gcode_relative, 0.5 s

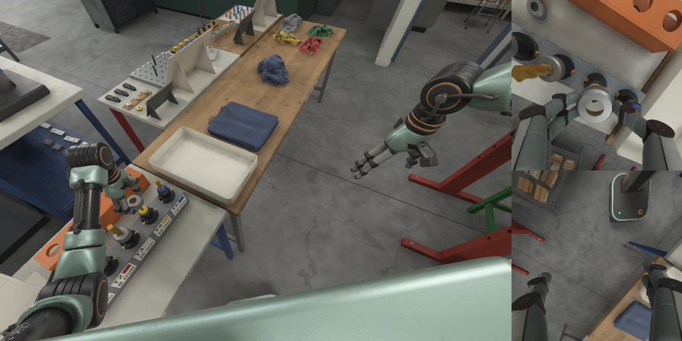R 394 -396 420, 0 0 -100, 0 100 0, 126, tips 0 -75 146, 12 74 147, -12 74 147. L 513 340 226, 0 1 -100, 98 -19 0, 41, tips 0 28 145, 12 -31 146, -12 -29 146. Base. Camera 125 -12 875, 56 -9 -82, -16 -99 0

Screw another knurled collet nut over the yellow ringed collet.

T2 G91 G1 X-2.2 Y-2.6 Z-21.0 A-0.5 B0.1 C2.6 S26.0
